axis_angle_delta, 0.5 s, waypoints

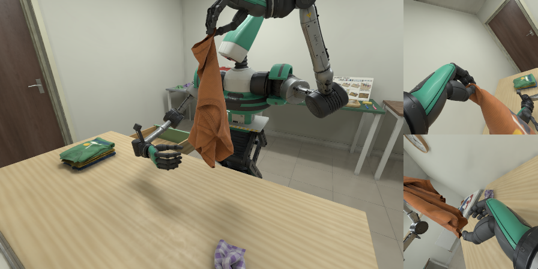R 541 -37 958, -51 85 12, 86 52 -1, 45, tips 15 17 124, 21 77 125, 4 77 126, -12 79 122, -28 80 109. L 524 96 1348, 30 -61 -73, -33 65 -68, 0, tips 16 -47 121, 22 -59 126, 4 -55 124, -12 -52 122, -28 -54 109. Base. Camera 1025 373 1286, -78 -49 -38, -53 85 -1

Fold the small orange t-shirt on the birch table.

right position: 0.0 0.4 -0.6; rotation: 0.19 -0.04 0.98 1.8; gripper: 4.6; thumb: 0.0 -0.2 0.0; middle: 0.0 0.0 0.0; ring: 0.0 0.1 0.0; little: 0.0 0.0 0.0
left position: -0.1 0.0 0.2; rotation: -0.27 0.16 -0.95 0.2; thumb: 0.1 -1.1 -0.5; index: -0.1 1.0 -0.4; middle: 0.0 0.3 -0.2; ring: 0.0 0.0 0.0; little: 0.0 -0.1 0.0
base: 0.0 -0.1 0.0
